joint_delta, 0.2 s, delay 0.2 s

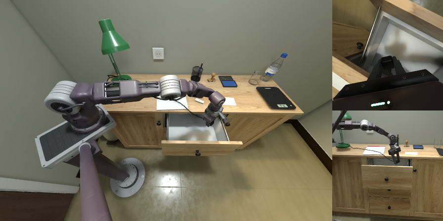R joints 38 86 28 41 -32 45 -103, 636 -331 763, 23 -5 -97, -97 7 -23, 35. Camera 162 -406 1380, 43 44 -79, 72 -70 0

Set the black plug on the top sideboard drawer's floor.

R487579442547494361544490
